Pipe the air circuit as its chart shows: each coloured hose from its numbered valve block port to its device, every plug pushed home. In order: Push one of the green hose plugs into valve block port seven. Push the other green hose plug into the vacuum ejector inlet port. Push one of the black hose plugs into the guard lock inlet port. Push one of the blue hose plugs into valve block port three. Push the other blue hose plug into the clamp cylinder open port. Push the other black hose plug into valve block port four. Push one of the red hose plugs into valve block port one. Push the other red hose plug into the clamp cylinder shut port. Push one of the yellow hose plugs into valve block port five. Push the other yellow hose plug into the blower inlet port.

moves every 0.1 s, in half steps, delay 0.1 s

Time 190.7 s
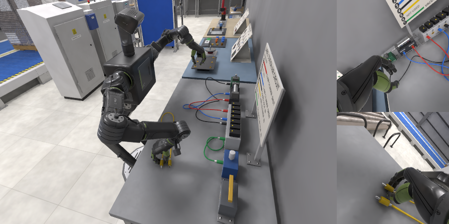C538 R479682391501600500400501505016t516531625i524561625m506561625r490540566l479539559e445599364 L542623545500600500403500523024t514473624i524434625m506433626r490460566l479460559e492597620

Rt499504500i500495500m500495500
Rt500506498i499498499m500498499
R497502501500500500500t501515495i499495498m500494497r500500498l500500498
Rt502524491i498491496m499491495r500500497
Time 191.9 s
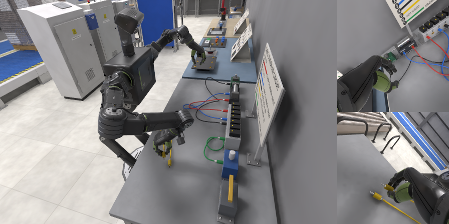C538 R484668394500600500400500501010t515534624i524559625m506558625r490540559l479539554e449593366 L542623545501600500403500523024t514473624i524434625m506433626r490460566l479460559e492597620

R595464563500488500500t502516495
R594474568500480500500i498492497r500501499l500501499
R586484569500470500500t502518494i498491497m499491496
R577496573500458500500t502521492i498490496m499490495r499501499l500501499
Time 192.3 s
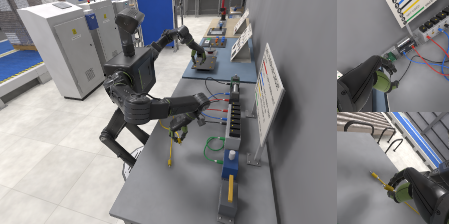C538 R504660407500600500401500490010t515534624i524559625m507558625r490541557l479541552e470588376 L542623545500600500403500523024t514473624i524433625m506433626r490460566l479460559e492597620

R568504575501448498500t503523491i497489496m499489495r499501499e586486581
R565510573501442498500t503521492m499490495e578478590
R565510570501440498500t503522492m499488495r500501499e569488589
R562514559501440498500i498488496
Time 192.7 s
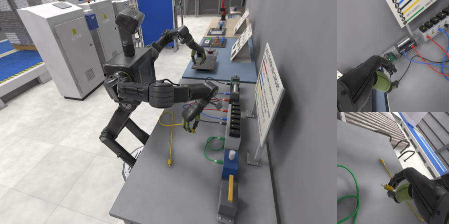C538 R520661423499600500411499454009t515534624i523559625m506558625r490542556l478542551e489586394 L542623545500600500403500523024t514473624i524433625m506433626r490460566l479460559e492598620

R560518548501438498500
R554522537501440498500
R554522530501442498500
R556524519501448498500
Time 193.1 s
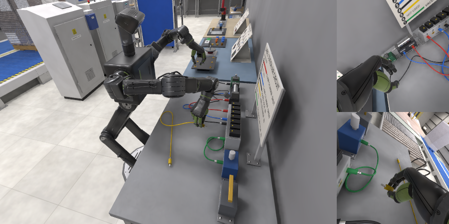C538 R536665436499600500445500416009t515534624i524558626m506558626r490543556l478542551e501588411 L542623545500600500403500523024t514473624i524433625m506433626r490460566l479460559e492597620

R558524509499460497500
R560522496499474497500
R556518486501488498500
R541512484
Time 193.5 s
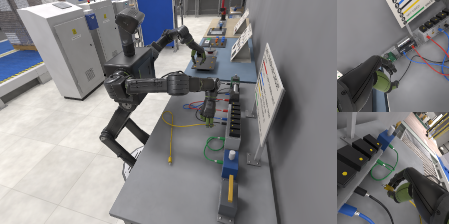C538 R547670438499600500469500405009t515534624i524558626m506558626r490543556l478542551e503592417 L542623545500600500403500523024t514473624i524433625m506433626r490460566l479460559e492597620

R525506487
R510500492t503519493i498490496m500491495
Rt503516495i498491497m500492496
hold
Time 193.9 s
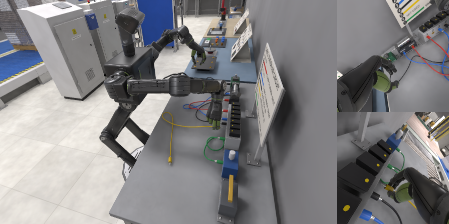C538 R554672436499600501470500405009t515534624i524558626m506558626r490543556l478542551e505594419 L542623545500600500403500523024t514473624i524433625m506433626r490460566l479460559e492597620

hold
hold
hold
R510498495501514503500
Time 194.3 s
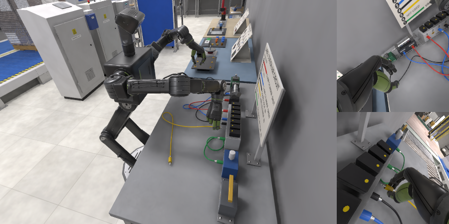C538 R554672436500600500470500405010t516533625i523559626m507558625r490543556l478542551e505594419 L542623545500600500403500523024t514473624i524434625m506433626r490460566l479460559e492597620

R520498494501526506500
R518500495501520506500t502518494
R510498495t502520493i498490496m499491495
R506498494t502518494i499491496m499492496e500512504
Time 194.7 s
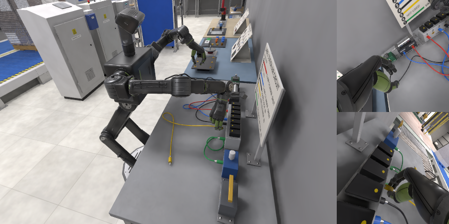C538 R558672435496600501458500409010t516534625i523559626m507558625r490543556l478542551e506598424 L542623545500600500403500523024t514473624i524434625m506433626r490460566l479460559e492597620

R505498496t502516495i499491497e502518504
R505498496e501514506
R507498497e502512508
R507498497t503518494e501514506
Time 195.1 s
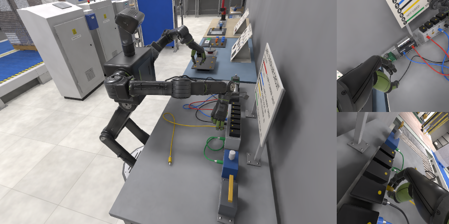C538 R559672435496600501458499409010t515533625i524558625m506558625r490543556l478542551e507601425 L542623545500600500403500523024t514473624i524433625m506433626r490460566l479460559e492597620

R508498495t503520493i498490496m500491496e501510506
Rt504522492i498489496m500490495e502508504
Rt504523491i497488495m500489494
hold
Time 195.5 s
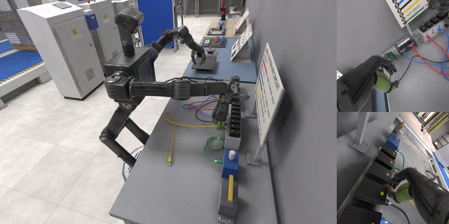C538 R560672434497600501458500409009t515534624i524558625m506558625r490543556l478542551e507603426 L542623545500600500403500523024t514473624i524433625m506433626r490460566l479460559e492597620

hold
R506496499500500496500t505527488i498486494m499487493
R513496499500500493500t507540479i497479490m498480489r500500501l500500501
R517496496501500491500t507543476i496477489m498478488
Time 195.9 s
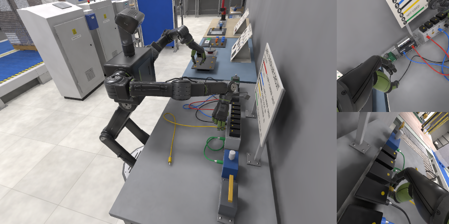C538 R561672435498600501458500409009t515535624i521559625m506558625r490543556l478542551e507603426 L542623545500600500403500523024t514473624i524433625m506433626r490460566l479460559e492597620

R519496496505500489500i498476488m498477487r500501500
R520496494510500488500i501475488
R523496493514500485500t508542475i498476489m500477487l501500499e495500475 Le499502502
R527496496512500489500e496504483
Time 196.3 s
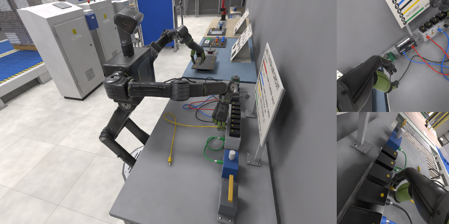C538 R563672434504600508457509410008t514536624i524559625m505559626r490543556l478542551e506603422 L541623545501600500403501524024t514473624i524433625m506433626r490460566l479460559e492597620

R523496501504498493500e501508503 Le499502502
R525496506489498498500t509542475i494475489m500475487e506518532
R525498509477498502500e512526560
R525498506473498504500e509524568
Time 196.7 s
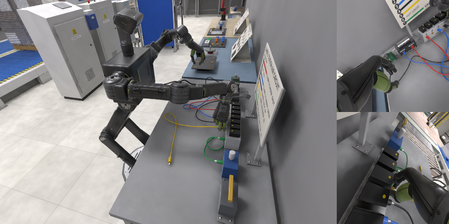C538 R563672435502600501457502410008t513539623i525561626m505561627r490543556l478542551e507607427 L541623545501600500403501524024t514473624i524434625m506433626r490460566l479460559e492598620

R522498500477498502500e509520556
R519498493491496496500e501508510
R516498486505496492500i494473487m499472484e495500471
R516498486508498491500
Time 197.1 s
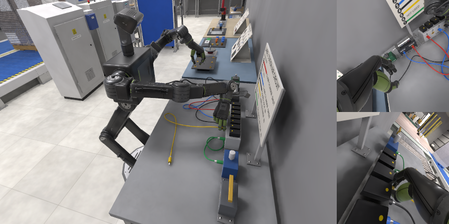C538 R563672435500600493458493410007t513539623i525562627m505562628r490543556l478542551e507610432 L541623546500600500403501523024t514473624i524433625m506433626r490460566l479460559e492597620

hold
hold
hold
R507498493505498496500t504522490i498485495m500485493
R499498494508498498500t500499500i500499500m500499500
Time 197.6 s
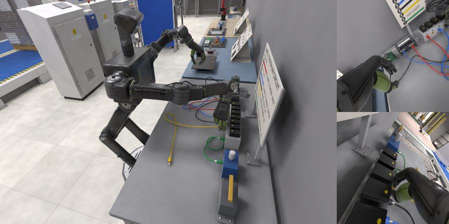C538 R563672435501600496457497410008t513539623i523561626m505562627r490543556l478542551e507610427 L541623546501600500403501523024t514473624i524433625m506433626r490460566l479460559e492597620

R496498495t500498500i500502500m500502500
R495496497503498502500t500497500i499505500m500505500
R494490498502498501500t501492500i499508499m500508499r500499502l500499501e499484497
R491482499500496500500t502491500i500505499m501505498r500498506l500498505e500476496
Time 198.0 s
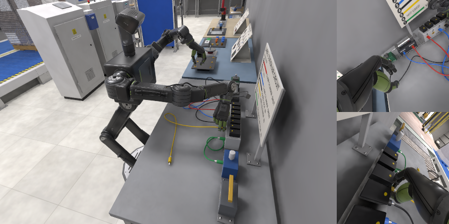C538 R563672434500600500458500409016t512534623i523565626m505565627r490543556l478542551e506608424 L543623545500600500403500523024t514473624i524433625m506433626r490460566l479460559e492597620

R483466501500492500500i501501499m501501498r500499504l500499504e496464481
R473456504500488500500t502498501m501498499r500497504l501498504e492452471 Le501502498
R453454503i501498500r500498504l501499504e484444459
R433458497500500500500r500499505l500499504e478436453
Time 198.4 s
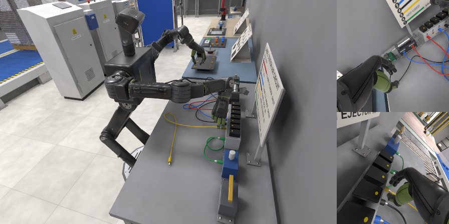C538 R560666435501600500463500407027t514526624i523568625m506568625r490541561l478540555e505601420 L542623545500600500403500523024t514473624i524433625m506433626r490460566l479460559e492597620

R417470478502518501500e471434448
R407484457502536501500e465440444
R400496441502550501500e457452437
R399502435502556501500e453474429
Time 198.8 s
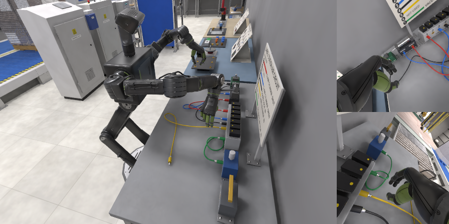C538 R540660429501600500448501414025t515527624i524566626m506567625r490540566l478539559e496585404 L542623545500600500403500523024t514473624i524433625m506433626r490460566l479460559e492598620

R397504431501560503500e444490421
R397504431501560503500e436500419
R397504431502560501500e424500418
R398504430500560500500
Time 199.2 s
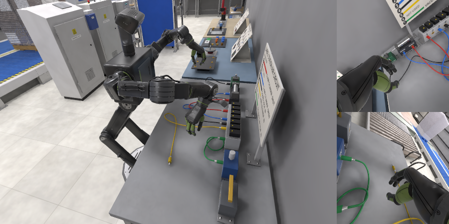C538 R521661416501600500420501440025t515527624i524566626m506567625r490540566l478539559e486583391 L542623545500600500403500524024t514473624i524433625m506433626r490460566l479460559e492598620

R397504431499560502500
R402504435501558503500
R414510442502550501500e402526442
R430514453500540500500
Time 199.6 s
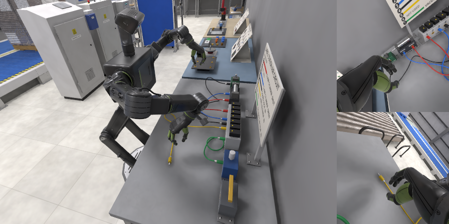C538 R497662400501600500401501485025t515527624i524566626m506567625r490540566l478539559e460586371 L542623545500600500403500523024t514473624i524433625m506433626r490460566l479460559e492598620

R456516472499524502500
R480512487499512502500
R493506496
hold
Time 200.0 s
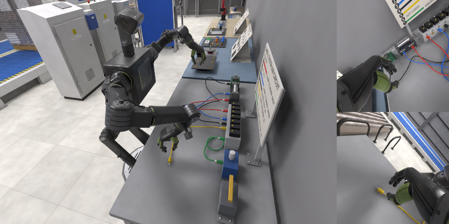C538 R489665394500600500400500501025t515527624i524566626m506567625r490540566l478539559e453589368 L542623545500600500403500523024t514473624i524433625m506433626r490460566l479460559e492598620

hold
hold
hold
R497508501500504500500
R500520500500508500500
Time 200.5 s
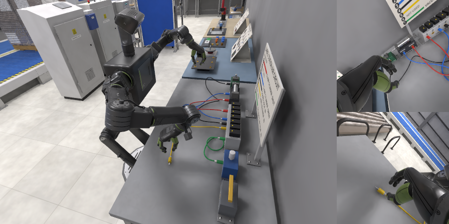C538 R489665394500600500400500501025t515527624i524566626m506567625r490540566l478539559e453589368 L542623545500600500403500523024t514473624i524434625m506433626r490460566l479460559e492598620

R498534499500512500500
R498546499500514500500
R498550499500514500500
R498548499500510500500
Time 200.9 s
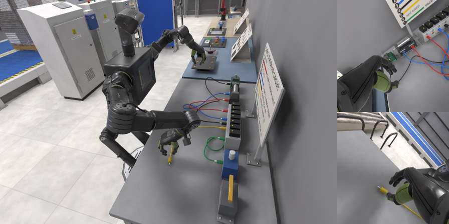C538 R489672394500600500400500510025t515527624i524566626m506567625r490540566l478539559e455592368 L542623545500600500403500523024t514473624i524433625m506433626r490460566l479460559e492598620

R497538501e506526499
R497526501e499526497
R497516501
R498508499
